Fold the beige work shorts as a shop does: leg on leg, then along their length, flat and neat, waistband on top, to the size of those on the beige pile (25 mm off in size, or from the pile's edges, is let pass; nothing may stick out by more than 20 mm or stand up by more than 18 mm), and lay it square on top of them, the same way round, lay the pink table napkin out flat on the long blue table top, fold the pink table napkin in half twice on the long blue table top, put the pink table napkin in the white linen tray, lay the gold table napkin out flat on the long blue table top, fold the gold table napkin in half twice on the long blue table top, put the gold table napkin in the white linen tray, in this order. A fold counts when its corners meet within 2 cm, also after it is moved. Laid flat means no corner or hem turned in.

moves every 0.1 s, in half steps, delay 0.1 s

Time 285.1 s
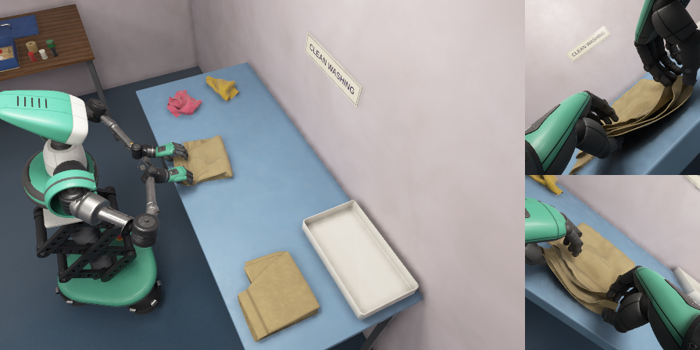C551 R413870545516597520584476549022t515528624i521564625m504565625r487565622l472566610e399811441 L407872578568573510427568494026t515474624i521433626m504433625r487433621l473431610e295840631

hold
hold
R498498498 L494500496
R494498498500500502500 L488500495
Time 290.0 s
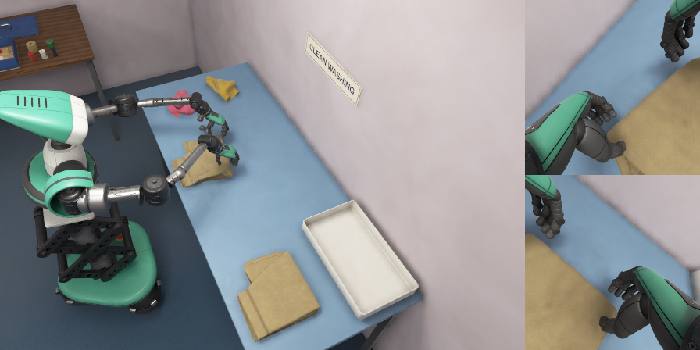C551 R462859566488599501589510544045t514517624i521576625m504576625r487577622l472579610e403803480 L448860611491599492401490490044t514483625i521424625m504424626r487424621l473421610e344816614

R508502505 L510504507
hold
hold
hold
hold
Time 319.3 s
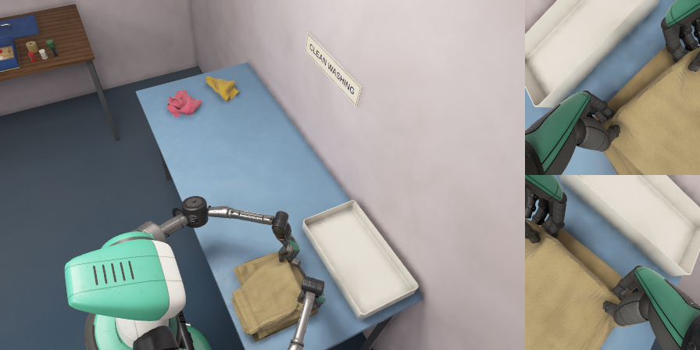C551 R542863397456589487575544550001t519542623i516559626m504556625r487551622l472553609e512805313 L525862439460589478412456482002t517456622i520437626m503440626r487445622l472444609e440817465

R512506507500498502500 L508504507
R512506507500498500500 L508506507498498502500
R512506507498498500500 L510508507
R513508509498498502500 L508508507500496502500
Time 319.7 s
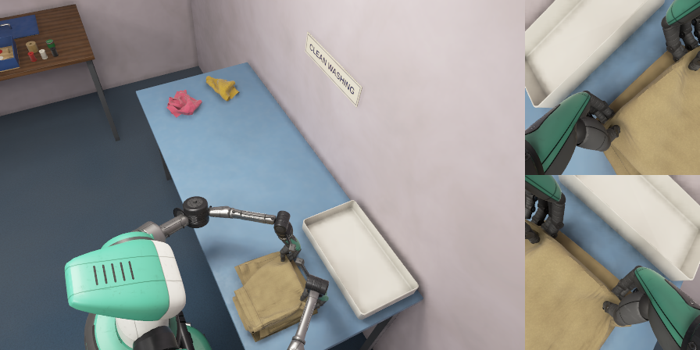C551 R545864399456589486573545551001t519542623i516559626m504556625r487551622l472553609e511806316 L527864440460588477413455481002t517456622i520437626m503440626r487445622l472444609e442817464

R512510507498498502500 L508508507500496502500
R512510507498498502500 L508510505498498502500
R512508505498498502500 L508510505498498502500
R510508505 L506508506500498502500
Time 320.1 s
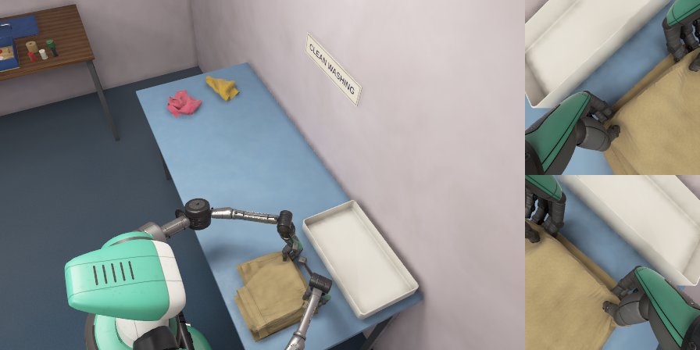C551 R548866400454588484572547552001t519541623i516559626m504556625r487551622l472553609e511807321 L529866441459588475414454479002t517456621i520437626m503440626r487445622l472444609e444817462

R506506504 L504506504
R504504504500500500500 L502504502
hold
R502502500
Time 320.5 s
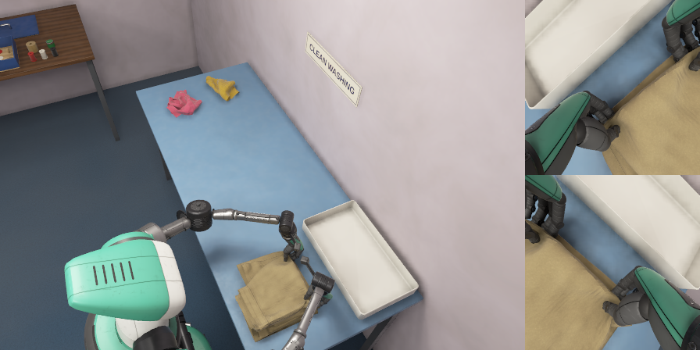C551 R549867401454587483571547552001t519541623i516559626m504556625r487551622l472553609e510808324 L530867442458587474415453479002t517456621i520437626m503440626r487445622l472444609e445817461

R502502500500500500500
hold
hold
hold
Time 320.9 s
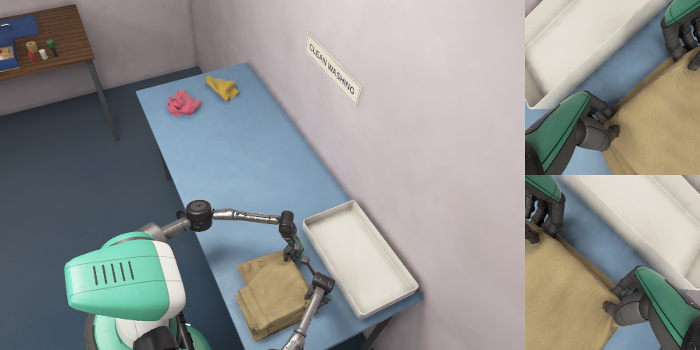C551 R549868401454587483571548552001t519541623i516559626m504556625r487551622l472553609e510808324 L530867442458587475414453479002t517456621i520437626m503440626r487445622l472444609e445817461

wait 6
R500498500
R500496498t499524488i504480492m500493497r500501500l500501500 Lt502478489i500520493m501510496
R498496498502500498500t497509496i504490496m500499499r500505500l500506500 L500498500t501485494i500516495m501508497r500499500l500498500
R498496500t495497500i504497498m500502500r500507500l500505500 L500496500t499500500i501508498m501503498r500495500l500495500
R498496500t494490501i502504499m500507500r501511500l500507500 L500494500500500498500t498512502i501500499m501498499r500492500l500491500
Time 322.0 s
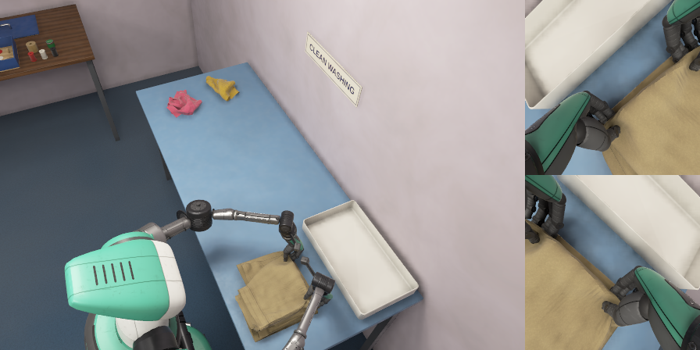C551 R549867401454588484571547553003t520540623i520559626m504557625r487554622l472556609e511808323 L530867442458587475415453479003t517457622i520438626m503440626r487445622l473443609e445817461

R498496500500500498500t494493501i502500499m500503500r500505500l500505500 L498496500t498511502i501502499m501500499r500495500l500494500
R498496500t496489501i501506500m500508500r500507500l500507500 L498498500502500498500t498515502i500496500m501494500r500493500l500493500
R498496500502500498500t497493500i500504500m500503500r500503500l500506500 L498496500t498509501i500498500m500497500r500497500l500497500
R498494498t499491500i500508500m500506500r500507500l500508500 Lt499509500i500493500m500493500r500493500l500493500
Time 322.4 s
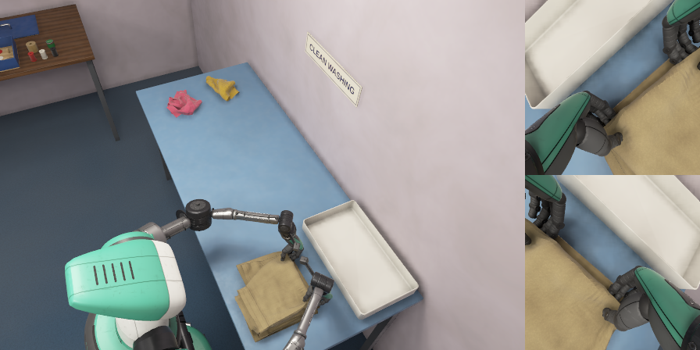C551 R549866401455588484572546553019t514529624i522563625m504564625r487563622l472563609e511807322 L530867442459588475414454478019t515471624i521437625m504437625r487437622l473435610e444817462

Rt501496500i500504500l500507500 L498496498500500498500t500503500i500496500
R498496498t502499500i500502500 Lm500497500
R498498500 Lt501499500
L500498500
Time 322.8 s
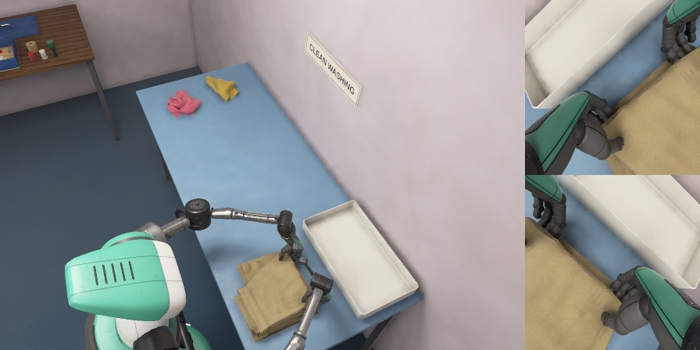C551 R549866401456588485572545553029t514524624i522568625m504568625r487568622l472571610e511807321 L529866442460588475413455478029t514476625i521432625m504432625r487431622l473429610e443817462

L500498500
R500500500
R506500504500500498500 L506498504
R514498507502500496500 L514498507502500498500
R523496513502500496500 L525498510504498496500
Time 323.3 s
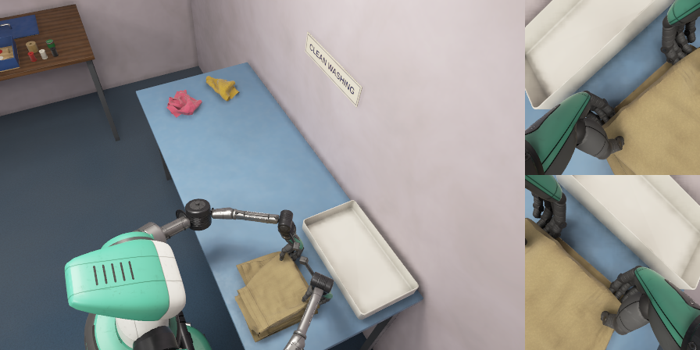C551 R549866401456589485572545553028t515525624i521568625m504568625r487569622l472571609e511807322 L530866442460588475413455478028t515475624i521432626m504432625r487431622l473429610e444817462

R531496516504500494500 L531496514504500494500
R537492520503498492500 L539490518503500492500
R541486519505498490500 L541484519505500490500
R535474512507500484500 L531474518509500483500
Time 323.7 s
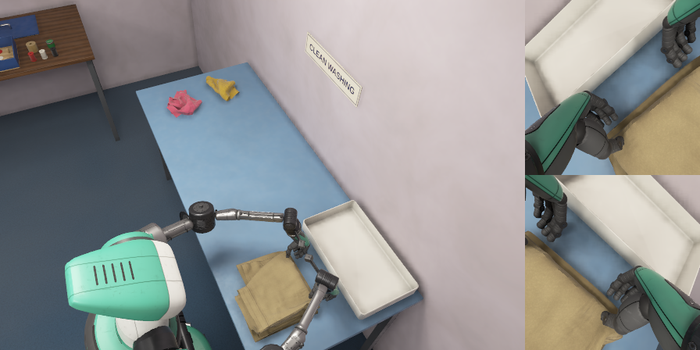C551 R557865405461591487574540555028t515525624i521568625m504568625r487569622l472571609e510807327 L538865446465591477411460477028t515475624i521432626m504432625r487431622l473429610e448815458

R526466502511500477500 L517466517511500477500
R517456491511500477500 L503454518510500475500
R511450485511500479500 L495450520511500479500e467486540
R509450479509500481500e506472445 L489450523509500483500
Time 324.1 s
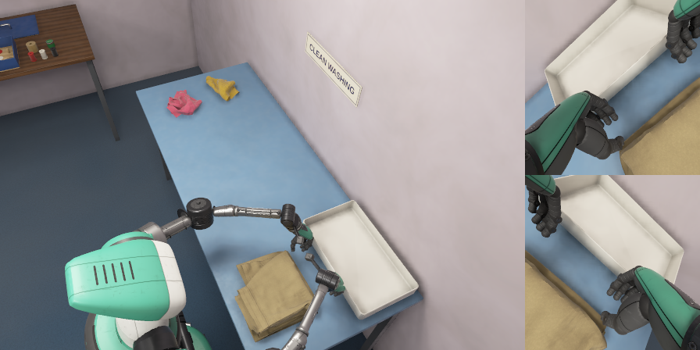C551 R563857405474596493578525557028t515525624i521568625m504568625r487569622l472571609e511804324 L541857450479596484406475475028t515475624i521432626m504432625r487431622l473429610e446814461

R506452476507500486500 L487452521507500486500
R502454472505502490500 L479454519505500488500
R496460468505502492500 L471458520503500490500
R492462466504500494500 L465460522504500494500
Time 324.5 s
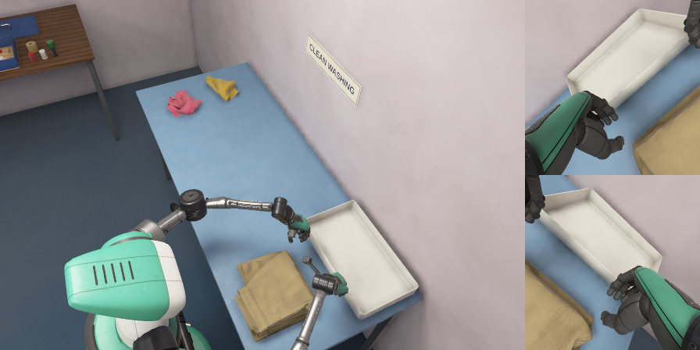C551 R564848400484599498581514557028t515525624i521568625m504568625r487569622l472571609e512799313 L538848455489599489405486474028t515475624i521432626m504432625r487431622l473429610e439811468

R490462465504500494500 L463462520502500494500
R488464463502500496500 L461466519502500496500
R485466461502500496500 L461466519502500496500
R486466463502500496500 L461466519502500496500
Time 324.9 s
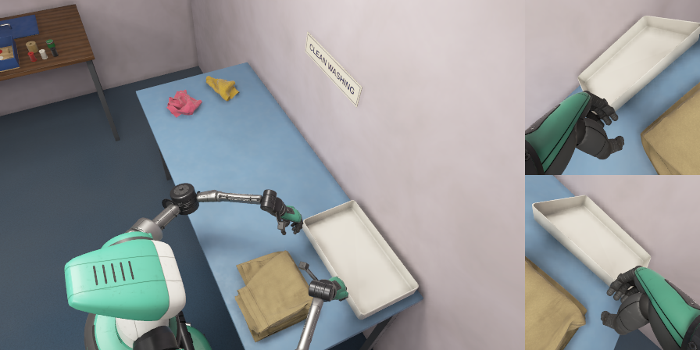C551 R562841394489599500581509557028t515525624i521568625m504568625r487569622l472571609e511796303 L532841459493599491404491473028t515475624i521432626m504432625r487431622l473429610e430809474

R486468463502500496500 L461466521502500496500
R486468463502500496500 L459468521502502496500
R486466463502500496500 L459466519502502496500
R485466461 L459468519502500498500
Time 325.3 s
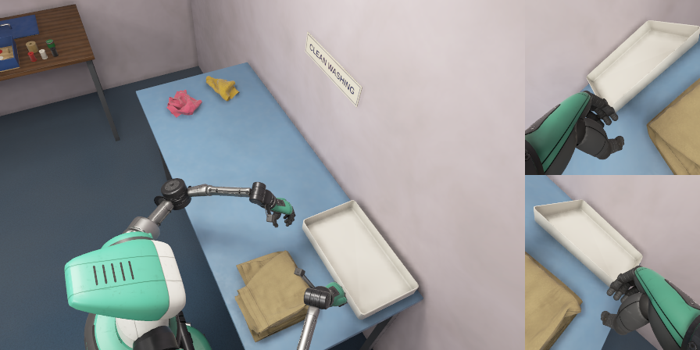C551 R559833385493600502582505557028t515525624i521568625m504568625r487569622l472571609e509794293 L523833463497600493404495474028t515475624i521432626m504432625r487431622l473429610e422808479

R485468461502500498500 L459466519502500498500
R485470461502500496500 L459468519502500498500
R486470463502500496500 L459468519502500496500
R488470467 L463472518
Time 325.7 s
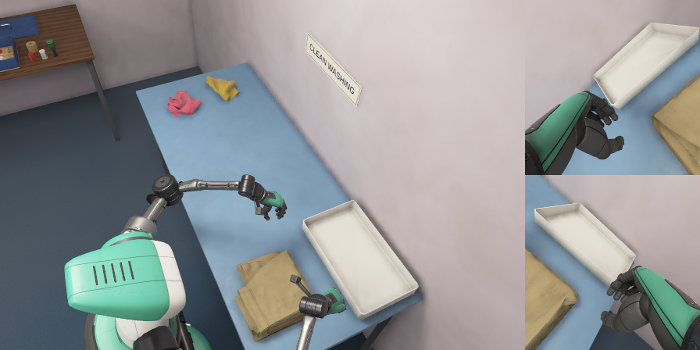C551 R556827377496600503582501557028t515525624i521568625m504568625r487569622l472571609e506793285 L514826467499600494404498474028t515475624i521432626m504432625r487431622l473429610e414806482

R488474471500500498500 L467476514502500498500
R491482479500500498500 L477480510
R495488484 L484486507
R497492492 L492492505
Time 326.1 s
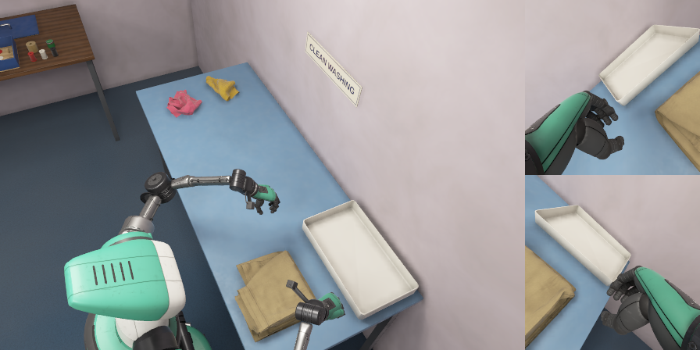C551 R554822372497600504582500557028t515525624i521568625m504568625r487569622l472571609e503792279 L508822470501600495404500474028t515475624i521432626m504432625r487431622l473429610e407805484

hold
hold
R500500500 L500500500
hold
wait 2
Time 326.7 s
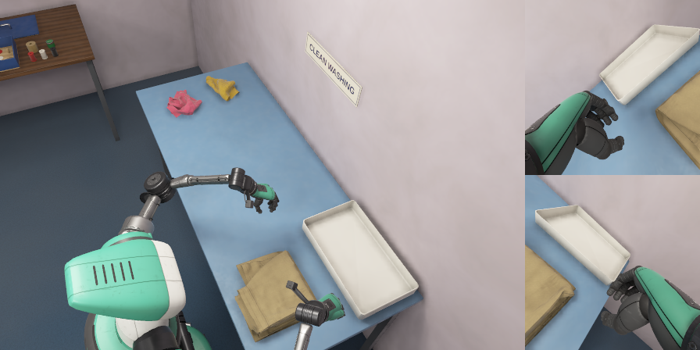C551 R554821371497600504582500557028t515525624i521568625m504568625r487569622l472571609e503792278 L508821471501600495404499474028t515475624i521432626m504432625r487431622l473429610e406804484

hold
L500500498500500498500
hold
L500500500
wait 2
R492502499 L494500502500502500500
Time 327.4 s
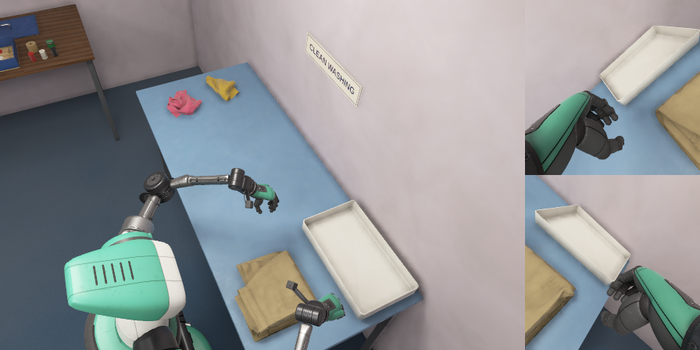C551 R554822371497600504582500557028t515525624i521568625m504568625r487569622l472571609e503792278 L508821470502600495404500474028t515475624i521432626m504432625r487431622l473429610e406805484

R482506495 L484500507500504500500
R469512492500498498500 L475500514502506500500
R461514490500496498500 L467502518502508500500
R451518489 L459504521502510502500
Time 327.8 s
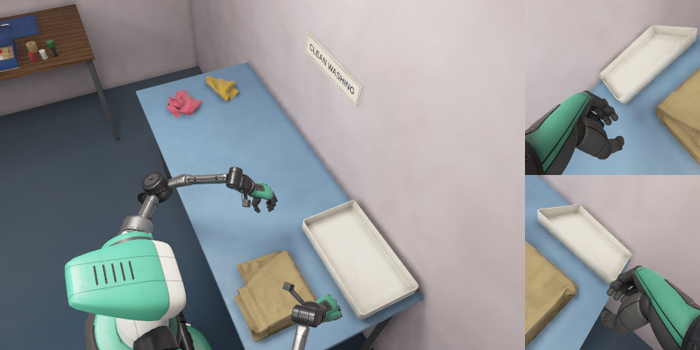C551 R550823370498600504582500558028t515525624i521568625m504568625r487569622l472571609e502792276 L505822472502600496403500476028t515475624i521432626m504432625r487431622l473429610e403805485

R445520488498496500500 L456504525502512502500
R443522486 L456502525502512500500
R443522486498496500500 L454502525502512500500
R443522486498496500500 L454502525502512502500
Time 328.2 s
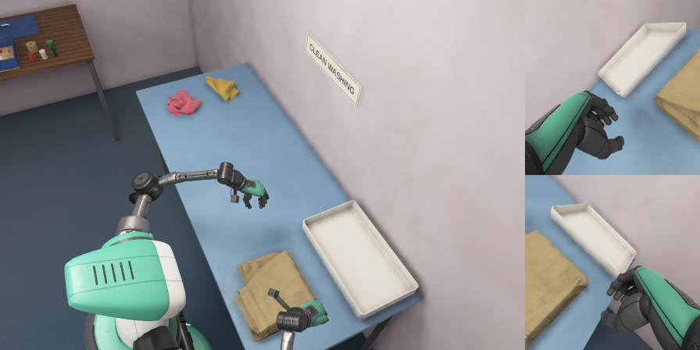C551 R540827368499600503580499560028t515525624i521568625m504568625r487569622l472571609e499794270 L496823477501600497401500484028t515475624i521432626m504432625r487431622l473429610e393804485

R443522486498496498500 L454502525502512502500
R443522486498496498500 L456504525500512500500
R445522488498496500500 L456504525502512500500
R449520487498496500500 L457504523502510502500
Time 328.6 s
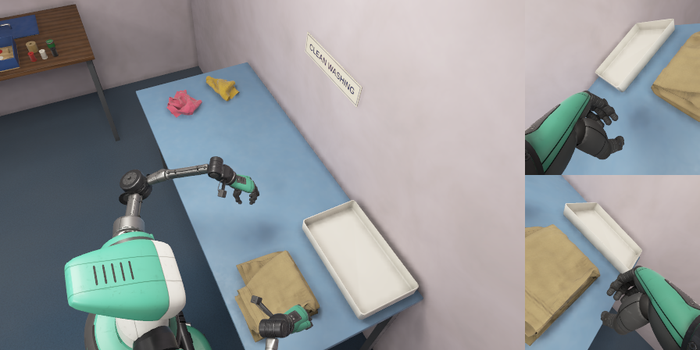C551 R527832365500600502578499562028t515525624i521568625m504568625r487569622l472571609e495796265 L487823482500600498400500493028t515475624i521432626m504432625r487431622l473429610e383803485

R455518489 L465502518502508502500
R467514492498498500500 L473500514500508500500
R478510495e493492490 L481500511500506500500
R488504497e496494496
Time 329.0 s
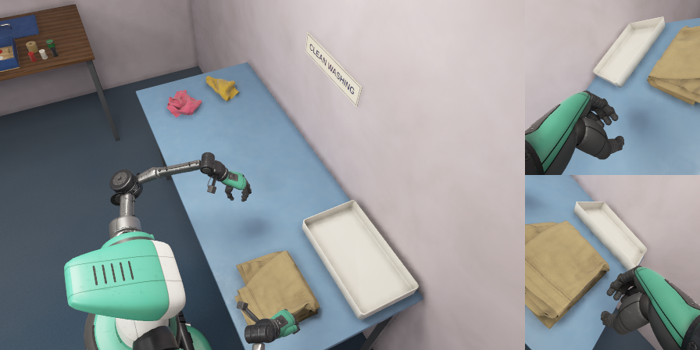C551 R518836362500600501577499564028t515525624i521568625m504568625r487569622l472571609e492797262 L479824486500600500400500500028t515475624i521432626m504432625r487431622l473429610e375801483

hold
hold
hold
hold
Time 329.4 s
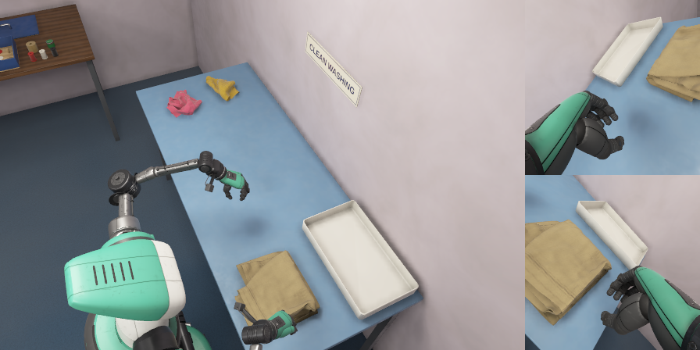C551 R517836362500600500577500564028t515525624i521568625m504568625r487569622l472571609e491796261 L478824487500600500400500501028t515475624i521432626m504432625r487431622l473429610e374800483

hold
R498500502502500502500
R493502508506502506500
R485504517511504513500
R476504526517506521500
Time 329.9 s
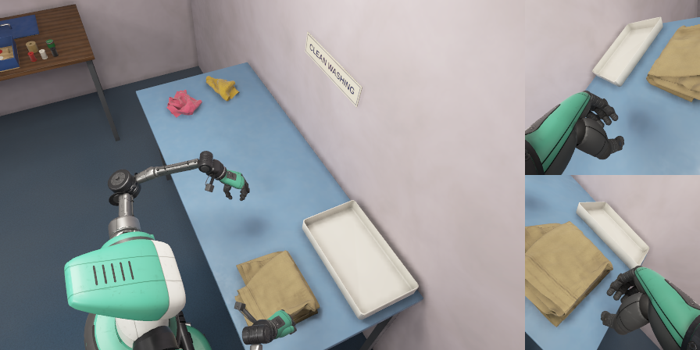C551 R516837363497600503578500563028t515525624i521568625m504568625r487569622l472571609e491797261 L478824487500600500400500501028t515475624i521432626m504432625r487431622l473429610e374800483

R470502534522510529500
R463500542528516536500e504498504
R455496549533520544500e504496506
R451490553535522552500e504498504
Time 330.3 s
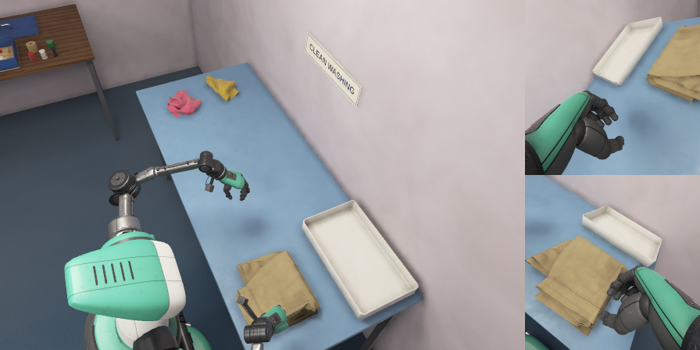C551 R508837372476595522582508557028t515525624i521568625m504568625r487569622l472571609e492797262 L478824487500600500400500501028t515475624i521432626m504432625r487431622l473429610e374800483

R448482558538526562500e507506508
R448474559539532574500e506502506
R452466561539536584500e506502506
R462454561538540592500e509504511
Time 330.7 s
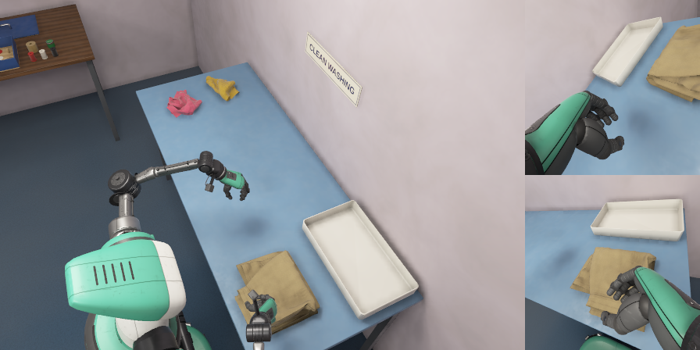C551 R496832386445565553583534545028t515525624i521568625m504568625r487569622l472571609e494797264 L478824487500600500400500501028t515475624i521432626m504432625r487431622l473429610e374801483

R474446558537544600500e508506507
R487442553535548608500e509510511
R507438548534550616500e507506508 L500498500
R523444543530548622500e511508513
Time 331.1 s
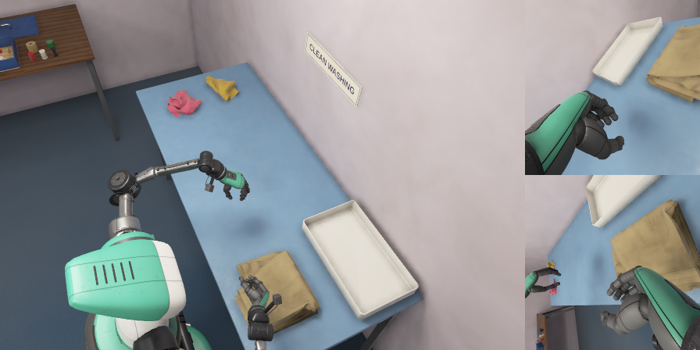C551 R491818399443502582554576536028t515525624i521568625m504568625r487569622l472571609e496798266 L478824487500600500400500501028t515475624i521432626m504432625r487431622l473429610e374801483

R534448536528546626500e511506515
R540460531526542631500
R546462529527540633500
R556468524529538634500
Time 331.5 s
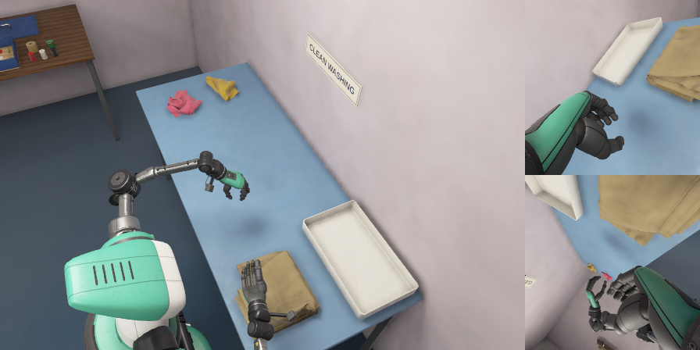C551 R501806407497453588486587546028t515525624i521568625m504568625r487569622l472571609e498800269 L478824487500600500400500501028t515475624i521432626m504432625r487431622l473429610e374800483

R569472518533540634500e518508525
R581484509535540636500e516506525
R582498501539540634500e516504525
R578514493540542630500e514506525
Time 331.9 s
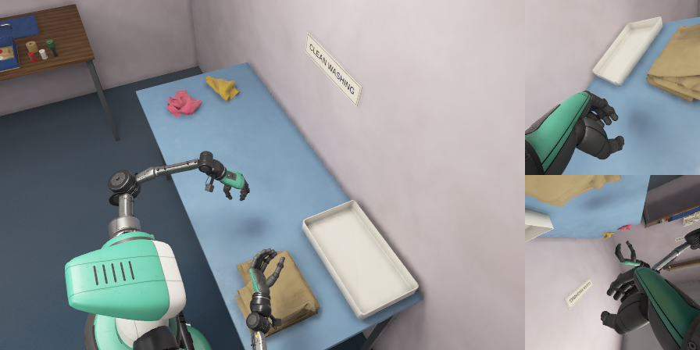C551 R516802409559461571442541570028t515525624i521568625m504568625r487569622l472571609e502801274 L478824487500600500400500501028t515475624i521432626m504432625r487431622l473429610e374801483

R569532487540542624500e514508525
R559540484542542618500e512506525
R547554481541544610500e512508525
R537554480539546600500e510506525
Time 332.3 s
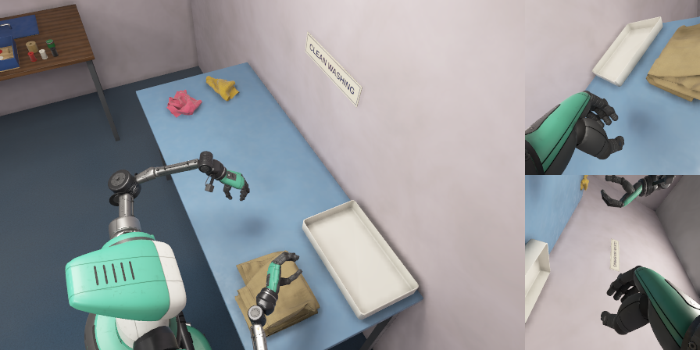C551 R534811405589523540471461587028t515525624i521568625m504568625r487569622l472571609e504802280 L478824487500600500400500501028t515475624i521432626m504432625r487431622l473429610e374801483

R525558478536546590500e510506523
R516556475531546580500e509504519
R508556475529546570500e509506521
R503550478524544561500e507506522
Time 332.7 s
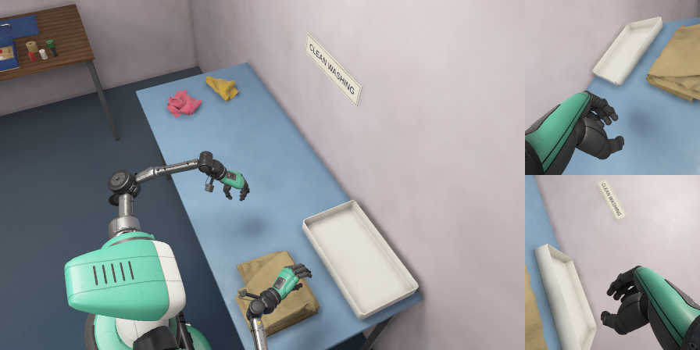C551 R538825400569568525532440574028t515525624i521568625m504568625r487569622l472571609e506803284 L478824487500600500400500501028t515475624i521432626m504432625r487431622l473429610e374800483

R497542478521540551500e505502518
R493536478517536543500e505502514
R493532480512532535500e505504514
R495524484510526527500e503502514
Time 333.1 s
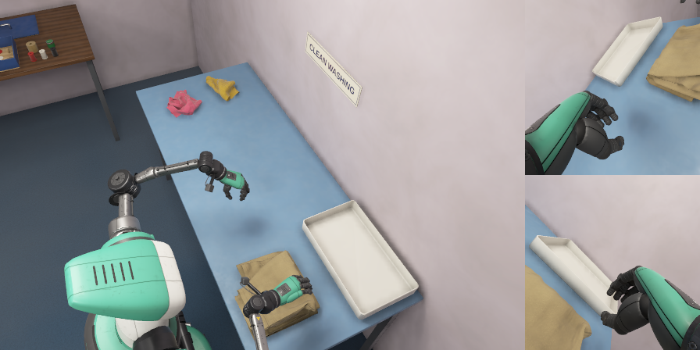C551 R536835395548586520570450550028t515525624i521568625m504568625r487569622l472571609e508804288 L478824487500600500400500501028t515475624i521432626m504432625r487431622l473429610e374800483

R495518488507520520500e503500508
R495512492503512512500
R496506496500506506500
hold
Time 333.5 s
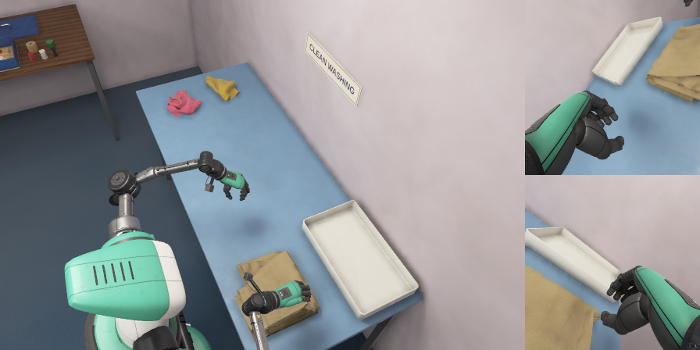C551 R535839393539590518582457539028t515525624i521568625m504568625r487569622l472571609e508805289 L478824487500600500400500501028t515475624i521432626m504432625r487431622l473429610e374800483

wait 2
Rt502501500i500503500
Rt523512499i500515501m500510503r500503500
Rt544531488i503547493m500536504r499516502l497507500
Rt548549472i504559482m500566491r497548496l492525495
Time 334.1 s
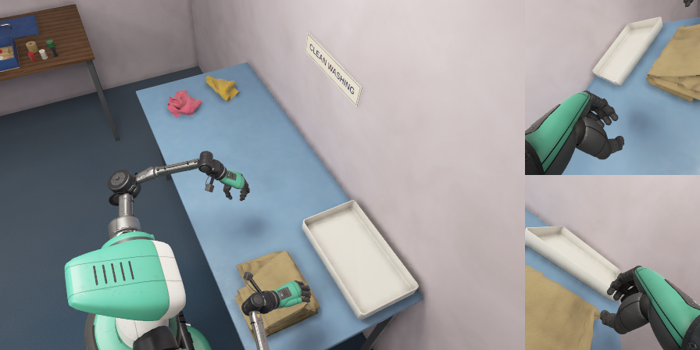C551 R535839393538591518582458538030t521527625i522573626m504570626r487569622l472571609e508805290 L478824487500600500400500501028t515475624i521432626m504432625r487431622l473429610e374800483

Rt527558458i504552476m500565480r496562484l490537487
Rt497552460i503531478m501543478r497554475l491541478
Rt488532475r498529480
Rt490513489i501506493m500510490r499512489
